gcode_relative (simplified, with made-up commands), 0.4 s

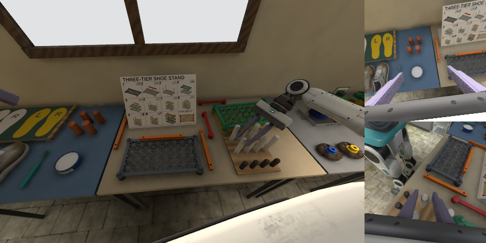R 373 -361 142, -14 63 -77, 98 21 -1, 41. L 478 368 419, 41 -7 -91, -18 -98 0, 128. Base. Head -15 47. Camera 147 -20 585, 66 -18 -73, -26 -97 0

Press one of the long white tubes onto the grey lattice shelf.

T1 G91 G1 X0.0 Y1.6 Z-26.9
